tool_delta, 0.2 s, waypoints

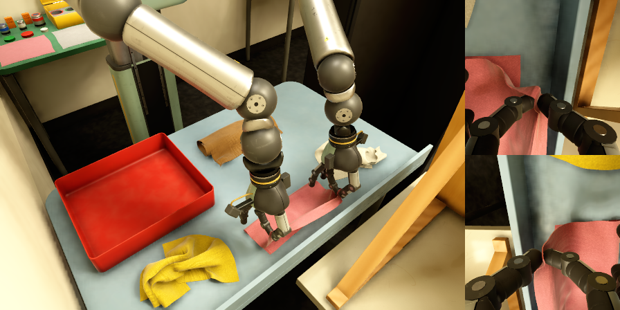R 79 618 380, 14 97 -20, -58 25 78, 0, tips 0 -9 144, 23 77 145, 0 8 146, -23 78 145. L 265 639 509, 15 97 -20, 58 -25 -77, 0, tips 0 4 145, 23 -77 145, 0 -11 149, -23 -78 145. Base. Camera 714, -1 70 71, 100 2 0

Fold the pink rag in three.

R500508512496500500501t500509496i500501500m500487494r500500500 L500489506504500500500t500490495i500500500m500520490r500500500 B500500500
